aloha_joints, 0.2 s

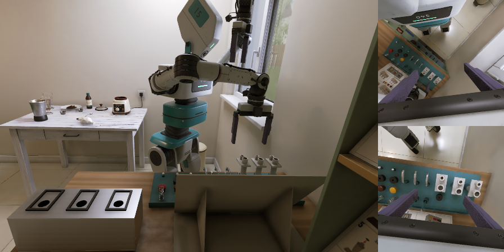R joints 110 30 -108 91 107 -82 107, 490 -137 214, 0 0 -100, 76 64 0, 128. L joints 144 13 -89 74 -39 114 -107, 320 40 546, 0 0 -100, 0 100 0, 128. Torso joints 393. Base. Camera 720 -933 539, -54 78 -33, 81 59 5
[2.519, 0.227, -1.551, 1.284, -0.688, 1.994, -1.871, 1.00, 1.920, 0.519, -1.884, 1.591, 1.871, -1.435, 1.874, 1.00, 0.393, 0.000, 0.000, 0.000]

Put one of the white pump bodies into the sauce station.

[2.519, 0.226, -1.551, 1.283, -0.688, 1.994, -1.872, 1.00, 1.896, 0.520, -1.892, 1.598, 1.851, -1.414, 1.880, 0.69, 0.393, 0.000, 0.000, -0.001]
